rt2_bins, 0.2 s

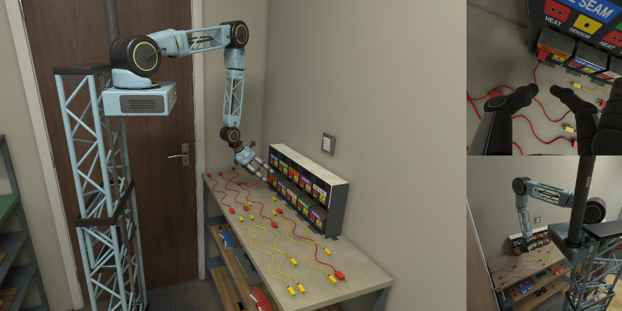R 566 347 117, 52 16 -84, 48 -86 14, 21, tips 0 -23 176, 30 125 157, 0 21 178, -30 125 156. Base. Camera 285 -1076 737, 11 94 -34, 99 -11 2

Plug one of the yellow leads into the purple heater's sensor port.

0 120 119 131 114 127 167 221 128 128 128 128 128 128 128 128 128 128 128 128 128 128 128
